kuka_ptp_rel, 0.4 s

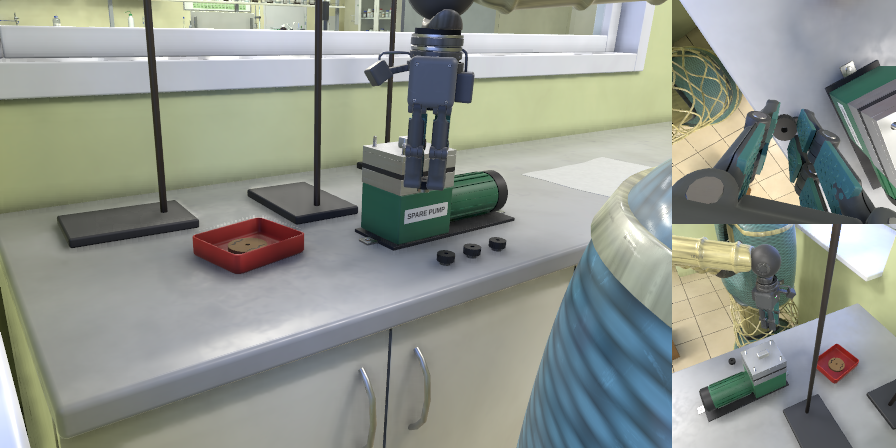R joints 147 51 55 120 -56 -84 14, 571 -219 142, 1 1 -100, 68 -73 0, 21. Torso joints 446. Camera 33 302 320, 77 -54 -32, -57 -82 2

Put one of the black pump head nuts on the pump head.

PTP_REL {A1 -4.25, A2 0.01, A3 8.37, A4 -7.17, A5 0.29, A6 -7.62, A7 -44.35}
GRIP(0.4)
SET_torso({t1 1.1})
